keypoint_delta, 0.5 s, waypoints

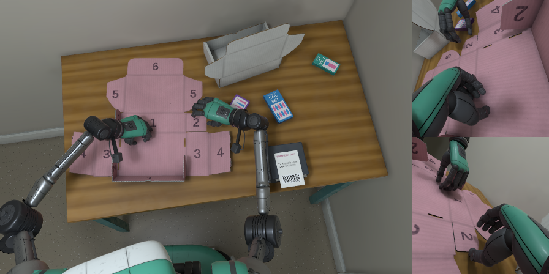R -15 1277 489, -42 89 18, -80 -46 38, 45, tips 15 17 124, 21 77 125, 4 77 126, -12 77 122, -28 79 109. L -230 1292 415, -5 100 -3, -90 -6 -43, 23, tips 15 -28 124, 21 -65 125, 4 -66 125, -12 -66 122, -28 -69 109. Base. Camera 2111, 0 95 31, 100 0 0

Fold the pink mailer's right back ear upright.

R498509503501501499501501499t501500500i500500500m500501499l500500500 L500523501481497490502503501t500500500i500476501m500500500r500500500l500500500 B500500500
